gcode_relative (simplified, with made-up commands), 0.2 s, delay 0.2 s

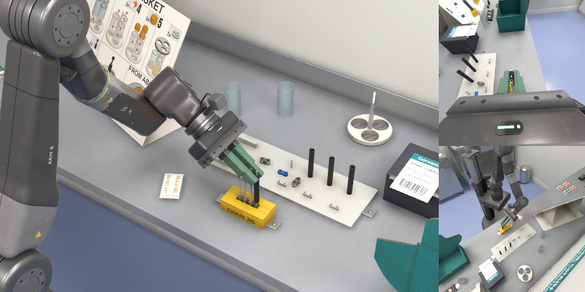R 370 -366 109, -33 -76 -55, -92 39 0, 9. Camera -609 -530 1062, 73 17 -66, 20 -98 -3

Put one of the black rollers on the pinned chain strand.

G91 G1 X0.0 Y0.0 Z0.0 A0.0 B0.0 C0.0 S23.4
